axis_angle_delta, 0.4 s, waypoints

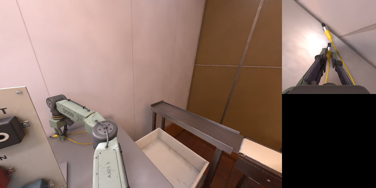R 877 242 901, 9 14 -99, 81 -59 0, 13. Base. Head -22 19. Camera 242 -36 1354, 87 -36 -33, -38 -92 0

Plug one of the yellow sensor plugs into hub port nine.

position: 0.0 -0.1 3.6; rotation: 0.00 0.00 1.00 0.5; gripper: 0.0
base: 0.0 0.0 0.0
